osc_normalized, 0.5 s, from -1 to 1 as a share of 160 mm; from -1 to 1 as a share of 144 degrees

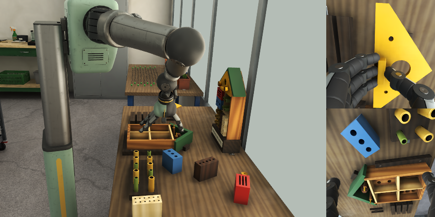R 312 -195 183, 10 29 -95, -94 33 0, 126, tips 0 -75 145, 23 95 135, 0 74 147, -23 95 135. L 535 313 120, -4 2 -100, 96 -27 -5, 7, tips 0 14 145, 23 -11 146, 0 -11 146, -23 -10 147. Base. Camera -92 -1209 659, 34 88 -33, 94 -35 4

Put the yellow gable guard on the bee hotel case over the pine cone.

[0.003, -0.004, -0.002, 0.000, 0.000, 0.000, -1.00, 0.000, 0.000, 0.000, 0.000, 0.000, 0.000, 0.000, 0.000, 0.000, 0.000, 0.000, 0.000, -0.199, -0.673, 0.099, -0.001, -0.007, 0.001, 1.00, 0.000, 0.000, 0.000, 0.000, 0.000, 0.000, 0.000, 0.000, 0.000, 0.000, 0.000, 0.000, 0.000, 0.000, 0.000]
